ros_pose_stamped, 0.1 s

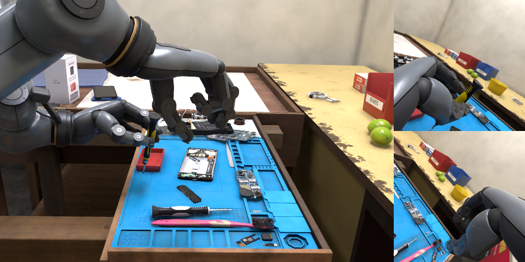R 647 -328 186, 33 3 -94, 94 10 33, 31, tips 17 23 123, 26 71 125, 6 70 124, -13 40 66. L 627 -163 110, 73 -59 -35, -68 -69 -25, 8, tips 17 -32 124, 24 -57 125, 6 -56 124, -14 -42 56. Camera 451 -746 353, 39 85 -36, 91 -40 3
right_pose: {position: {x: 0.6467, y: -0.3285, z: 0.1865}, orientation: {x: 0.660, y: 0.732, z: 0.125, w: 0.114}}
right_gripper: {position: 0.0310}
right_thumb: {thumb_x: 0.0168, thumb_y: 0.0231, thumb_z: 0.1232}
right_index: {index_x: 0.0257, index_y: 0.0707, index_z: 0.1246}
right_middle: {middle_x: 0.0056, middle_y: 0.0704, middle_z: 0.1244}
right_ring: {ring_x: -0.0131, ring_y: 0.0403, ring_z: 0.0664}
left_pose: {position: {x: 0.6270, y: -0.1629, z: 0.1102}, orientation: {x: 0.729, y: -0.376, z: 0.560, w: 0.116}}
left_gripper: {position: 0.0083}
left_thumb: {thumb_x: 0.0168, thumb_y: -0.0318, thumb_z: 0.1235}
left_index: {index_x: 0.0244, index_y: -0.0570, index_z: 0.1246}
left_middle: {middle_x: 0.0056, middle_y: -0.0562, middle_z: 0.1242}
left_ring: {ring_x: -0.0135, ring_y: -0.0424, ring_z: 0.0562}

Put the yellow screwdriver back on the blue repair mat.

right_pose: {position: {x: 0.6469, y: -0.3368, z: 0.1863}, orientation: {x: 0.665, y: 0.726, z: 0.130, w: 0.122}}
right_thumb: {thumb_x: 0.0170, thumb_y: 0.0228, thumb_z: 0.1232}
right_index: {index_x: 0.0255, index_y: 0.0708, index_z: 0.1245}
right_middle: {middle_x: 0.0056, middle_y: 0.0705, middle_z: 0.1244}
right_ring: {ring_x: -0.0132, ring_y: 0.0404, ring_z: 0.0664}
left_pose: {position: {x: 0.6238, y: -0.1657, z: 0.1115}, orientation: {x: 0.728, y: -0.440, z: 0.515, w: 0.108}}
left_gripper: {position: 0.0000}
left_thumb: {thumb_x: 0.0180, thumb_y: -0.0438, thumb_z: 0.1203}
left_index: {index_x: 0.0244, index_y: -0.0516, index_z: 0.1228}
left_middle: {middle_x: 0.0056, middle_y: -0.0509, middle_z: 0.1227}
left_ring: {ring_x: -0.0133, ring_y: -0.0417, ring_z: 0.0569}
